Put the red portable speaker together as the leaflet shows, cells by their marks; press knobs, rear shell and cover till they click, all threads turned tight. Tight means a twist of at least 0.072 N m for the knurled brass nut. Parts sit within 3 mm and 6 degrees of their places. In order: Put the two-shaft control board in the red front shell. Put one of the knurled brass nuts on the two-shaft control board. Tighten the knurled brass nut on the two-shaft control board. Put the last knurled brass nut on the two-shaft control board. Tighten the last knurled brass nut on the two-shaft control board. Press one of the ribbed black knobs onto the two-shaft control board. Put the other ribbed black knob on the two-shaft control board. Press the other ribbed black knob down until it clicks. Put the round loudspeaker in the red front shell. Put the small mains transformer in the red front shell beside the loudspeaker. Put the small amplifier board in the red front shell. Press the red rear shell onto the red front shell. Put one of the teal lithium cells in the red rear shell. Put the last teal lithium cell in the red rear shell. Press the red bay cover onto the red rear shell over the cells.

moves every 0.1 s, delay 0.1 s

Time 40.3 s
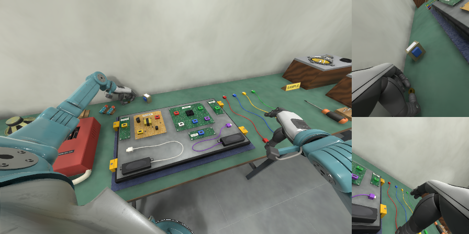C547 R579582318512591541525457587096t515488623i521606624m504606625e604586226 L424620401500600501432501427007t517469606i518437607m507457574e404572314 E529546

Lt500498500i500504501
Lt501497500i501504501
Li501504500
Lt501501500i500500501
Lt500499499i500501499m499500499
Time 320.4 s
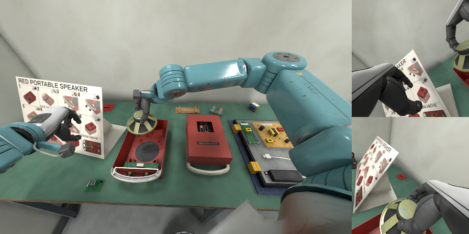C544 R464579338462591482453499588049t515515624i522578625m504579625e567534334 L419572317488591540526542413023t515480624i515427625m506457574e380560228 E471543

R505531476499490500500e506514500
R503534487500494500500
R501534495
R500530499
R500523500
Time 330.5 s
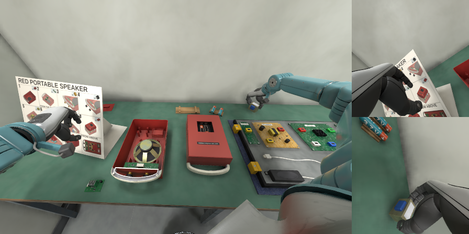C544 R619610401541591503457516589047t515515625i521577626m504577626e609542310 L419571317488591540526542413023t515480624i515427625m506457574e380560228 E471543

Rt501517497i500489498m500494498
Rt502528493i500480496m500488497
Rt502531492i499478495m500487497
Rt502532492i499477495m501487497
Rt502532491
Ri500479495
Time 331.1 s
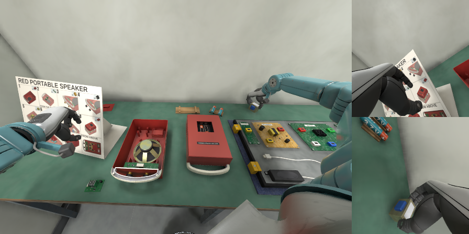C544 R619610401541591503457516589043t515517624i521574625m504575625e609542310 L419571317488591540526542413023t515480624i515427625m506457574e380560228 E471543

Rt503534490m500489497
hold
hold
R499498501
R499495501
R499490501
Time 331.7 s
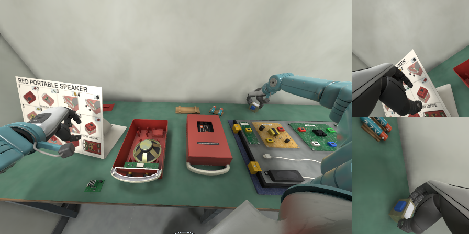C544 R619610401541591503457516589043t515517624i521574625m504575625e609542310 L419571317488591540526542413023t515480624i515427625m506457574e380560228 E471543

R499483500
R495476498500499500500
R489470496500497500500
R480466492500495500500
R470465489500493500500
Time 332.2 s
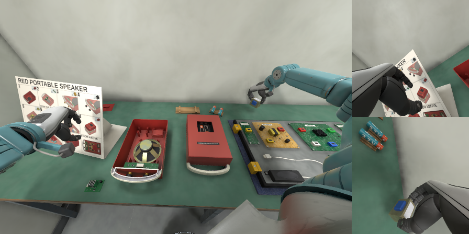C544 R614597399540591505453516587043t516517624i521575626m504575625e613540306 L419571317488591540526542413023t515480624i515427625m506457574e380560228 E471543

R462467486500491500500
R457471484500490500500
R454475483500489500500
R452478482500489500500
R450482481500490501500
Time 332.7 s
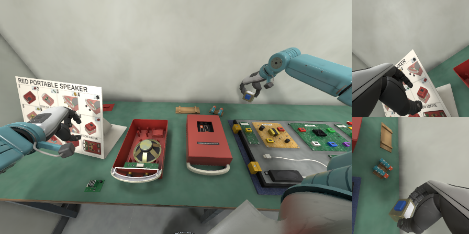C544 R594584392539591512440516578043t516517624i521575626m504575625e616539302 L419571317488591540526542413023t515480624i515427625m506457574e380560228 E471543

R449485481500490501500
R449489481499489500500
R448492481499489500500
R448495481500490501500
R448496481500490501500
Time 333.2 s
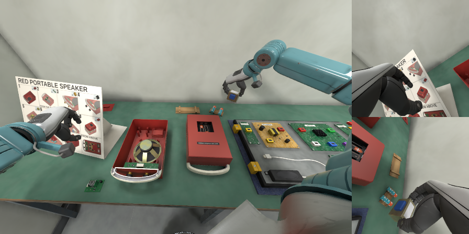C544 R567578382536591519426516565043t516517624i521575626m504575625e615538304 L419571317488591540526542413023t515480624i515427625m506457574e380560228 E471543

R448497481500489500500e488493515 Le500501500
R448498481500489500500e486491516
R449498481500490501500e484491518
R449500480499490501500
R448500481500490500500
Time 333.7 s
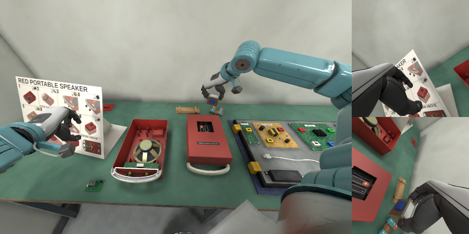C544 R540577372531591526415515550043t516517624i521575626m504575625e608535311 L419571317488591540526542413023t515480624i515427625m506457574e380560228 E471543

R448500481500489500500
R449502481500489500500
R449503481500490501500e469492521
R448503481500490501500e467491520
R449504481500489501500e464494519
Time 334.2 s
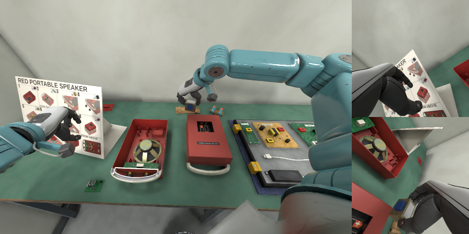C544 R512579362526591532407515533043t516517624i521575626m504575625e594531323 L419571317488591540526542413023t515480624i515427625m506457574e380560228 E471543

R449506481500489500500e462496518
R450507481500490500500e461496516
R451508481500490500500t501532491
R454511482500491500500
R463517486502492499500
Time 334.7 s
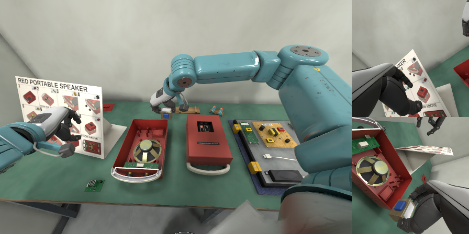C544 R485583352520591536402516515043t516517624i521575626m504575625e573529332 L419571317488591540526542413023t515480624i515427625m506457574e380561228 E471543

R474522490504494498500
R486527494504497498500
R494527496504499498500
R499522498503500498500e492507501
R500515499502500499500
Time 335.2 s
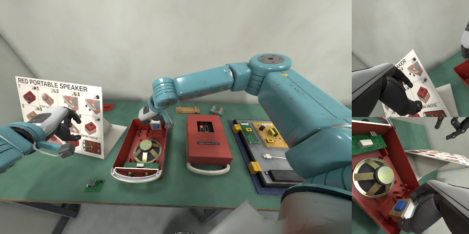C544 R475596348521588543402519509043t515517624i521575626m504575625e559534335 L419571317488591540526542413023t515480624i515427625m506457574e380561228 E471543

R500509500
R500505500
R500501500
hold
hold
R500500500500501500500
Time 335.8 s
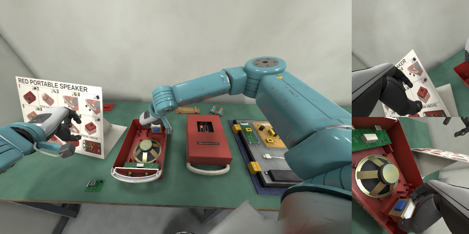C544 R475601348521587544402519509043t515517624i521575626m504575625e558537335 L419572317488591540526542413023t515480624i515427625m506457574e380561228 E471543

R500502500499502500500
R500503500
R500503500499501500500
R500503500
R500502500
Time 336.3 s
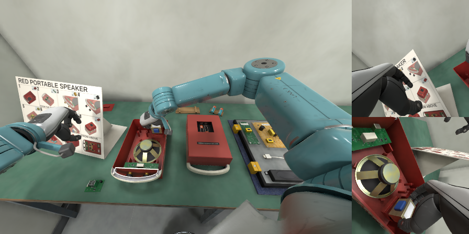C544 R475602348522588542402519511043t515517624i521575626m504575625e558538335 L419572317488591540526542413023t515480624i515427625m506457574e380561228 E471543

R499501499
hold
R498499498
R498499498
R499499499499500501500
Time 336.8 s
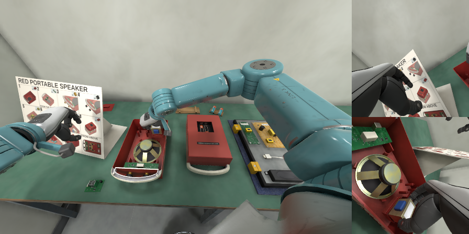C544 R475603348522588542403519511043t515517624i521575626m504575625e557538335 L419572317488591540526542413023t515480624i515427625m506457574e380561228 E471543

hold
R500499500498500501500
R500500500498500501500
R501500500498500502500
R501499500497500502500
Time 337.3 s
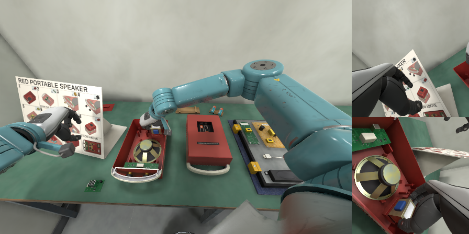C544 R474604348521589540402518511043t515517624i521574626m504575625e558539335 L419572317488591540526542413023t515480624i515427625m506457574e380561228 E471543

R501499500497500502500
R501500501498500502500
R501501501498500501500
R501501501
R501501500499500501500
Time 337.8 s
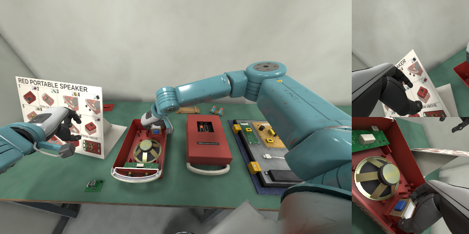C544 R475604349518592536402515510043t515517624i521575626m504575625e560540335 L419572317488591540526542413023t515480624i515427625m506457574e380561228 E471543

R501501500
hold
hold
R500500500t502525494i499484496m501491497 L500495500
R501499500t501509499i500494499m500497499 L500488500
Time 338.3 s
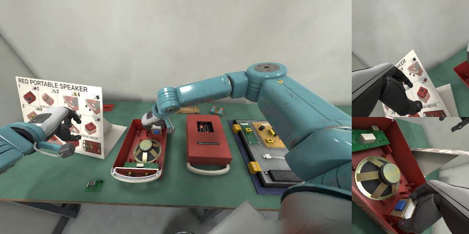C544 R475605349517592535402514510043t515517624i521574625m504575625e561540335 L419571317488591540526542413023t515480624i515427625m506457574e380560228 E471543

Rt500499500i500501500m500501500 L500481500
Rt500499500i500501500m500501500 L500477500
R500498500t500498500i500501500m500502500 L500479500
R500496500t500498500i500502500m500502500 L500485500
R500491500t500495500i500505500m500505500 L500492500
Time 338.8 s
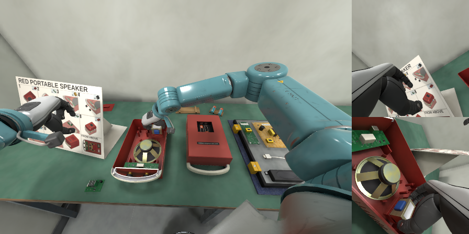C544 R475605349517592535402514510048t515515624i521577626m504578626e561540335 L419562317488591540526542413023t515480624i515427625m506457574e380556231 E471543

R500485500t500496500i500505500m500504500
R501477500t500498500i500503500m500502500
R502469500e504482499
R505463500t500501500e507479498
R510461501e512479496
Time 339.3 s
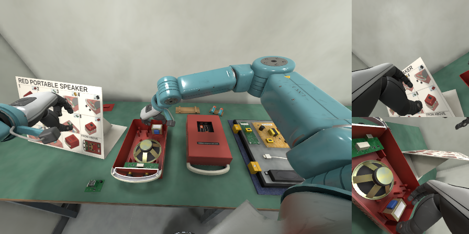C544 R476594349517592535402514510056t515511624i521582626m504582626e562535335 L419560317488591540526542413023t515480624i515427625m506457574e380555231 E471543

R514464501t500501500
R515470501
R511480502
R507488502
R504494501
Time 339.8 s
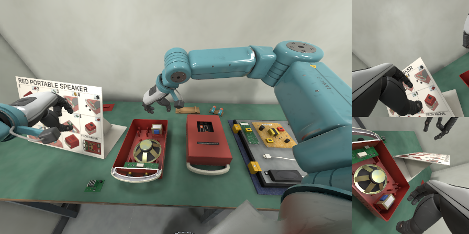C544 R482577350517592535402514510055t515512624i521582626m504581626e570526332 L419560317488591540526542413023t515480624i515427625m506457574e380555231 E471543

hold
hold
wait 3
L500499500
hold
hold
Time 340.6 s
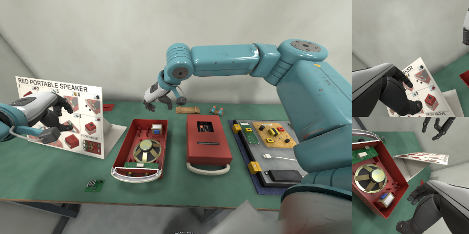C544 R483576350517592535402515510055t515512624i521582626m504581626e570526332 L419560317488591540526542413023t515480624i515427625m506457574e380555231 E471543

hold
B500503499
B499510495
R499500499 B498521491
B496532486
B496541482
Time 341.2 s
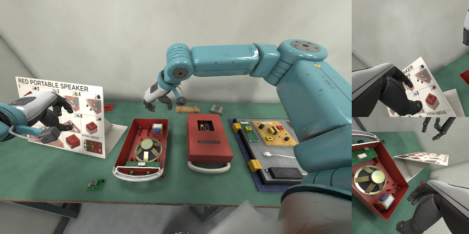C544 R483576350517592535402514510055t515512624i521582626m504581626e570526332 L419560317488591540526542413023t515480624i515427625m506457574e380555231 E471543

B495549478
B495556475
B495561473
B494565472
B494566471
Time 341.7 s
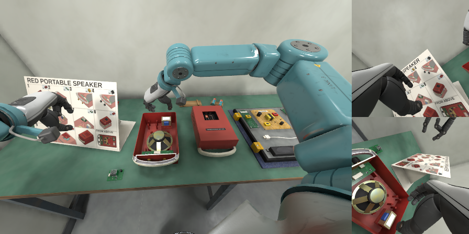C544 R483576350517592535402514510055t515512624i521582626m504581626e570526332 L419560317488591540526542413023t515480624i515427625m506457574e380555231 E471543

B494565471
B495562472
B495558474
B495553477
L501500500 B496545480
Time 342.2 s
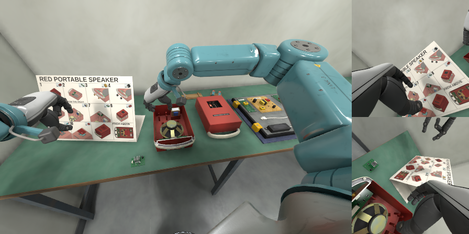C544 R483576350517592535402515510055t515512624i521582626m504581626e569526330 L419560317488591540526542413023t515480624i515427625m506457574e378555231 E471543

B497536484
B497527488
B498516493
hold
hold
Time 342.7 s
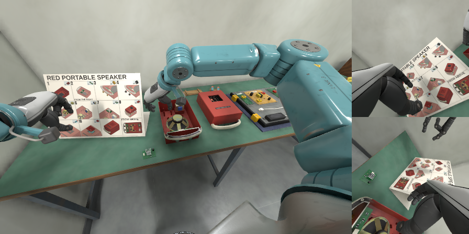C543 R483576350517592535402515510055t515512624i521582626m504581626e571526333 L419560317488591541526542413023t515480624i515427625m506457574e380555232 E471543

hold
hold
hold
hold
hold
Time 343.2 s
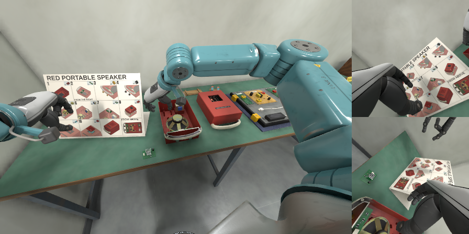C544 R483576350517592535402515510055t515512624i521582626m504581626e570526332 L419560317488591540526542413023t515480624i515427625m506457574e380555231 E471543

Rt500499500i500501500m500499499
Rt500494501i498508501m500486493
Rt500485500i496516500m501473480
Rt500480499i495520498m501468462
Rt500482498i496516497m502476461
Rm501489471
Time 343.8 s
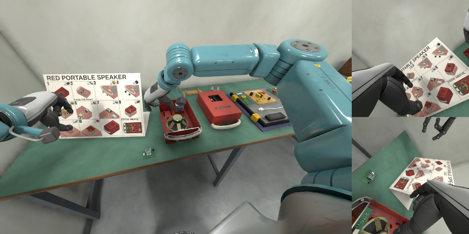C544 R483576350517592535402515510065t515495625i517600625m505550596e570526332 L419560317488591540526542413023t515480624i515427625m506457574e380555231 E471543

hold
Rm500499494
Rm500500497
hold
R499501499t500503501i499490502
R498503495500498501500t500509502i499484502
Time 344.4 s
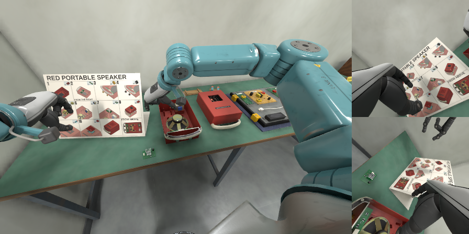C544 R483576350517592535402515510071t515488623i515604624m506544574e570526332 L419560317488591540526542413023t515480624i515427625m506457574e380555231 E471543

R495507489500496502500t500511501i500483501
R491513481500493503500t500511500i500488500
R487519474499490504500t500510500i500489500
R485524468499487505500t500511500i500488500
R483526465499486505500t500512500i500488500
